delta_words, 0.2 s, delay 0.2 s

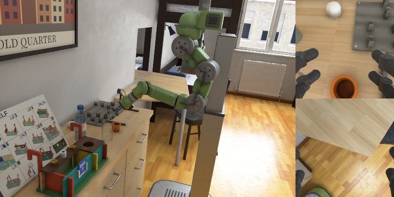R 380 461 2208, -25 90 36, 87 5 48, 126, tips 18 -74 147, 18 74 147, -18 74 147, -18 -74 147. L -159 585 1410, -70 71 6, 17 8 98, 77, tips 19 47 146, 18 -47 147, -18 -47 147, -18 47 147. Base. Camera 686, 3 32 95, 100 -9 0

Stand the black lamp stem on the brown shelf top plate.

R right 0 tipaway 0t500500500i500500500m500500500r500500500 L right 21 down 18 near 11 tipaway 5 ccw 6 tipleft 4 open 1t500500500i500500500m500500500r500500500 B500500500
